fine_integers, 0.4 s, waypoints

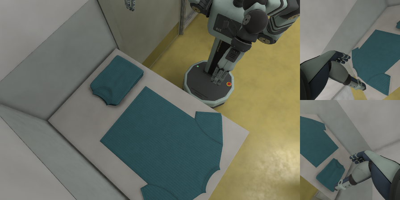R 478 -312 601, 0 0 -100, 100 0 0, 81, tips 13 -8 104, 18 87 105, 3 88 105, -10 88 102. L 536 141 521, 0 0 -100, -100 0 0, 81, tips 13 8 104, 18 -87 105, 3 -88 105, -11 -89 102. Base. Camera 943 200 1154, -22 -31 -93, -62 78 -11
47805,-31214,60080,-22217,-22203,6,8060,1269,-807,10377,1769,8716,10474,331,8843,10522,-1050,8839,10225,53555,14062,52141,-22224,22202,56,8060,1275,804,10378,1768,-8718,10473,339,-8838,10521,-1050,-8856,10216,0,0,0

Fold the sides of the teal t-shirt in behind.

50642,-29860,53655,-22061,-22235,83,8060,1259,-695,10465,1768,8461,10576,333,8496,10521,-1045,8512,10226,53033,15892,46670,-22224,22215,40,8060,1280,642,10479,1767,-8460,10568,341,-8492,10519,-1045,-8507,10217,4,11,0
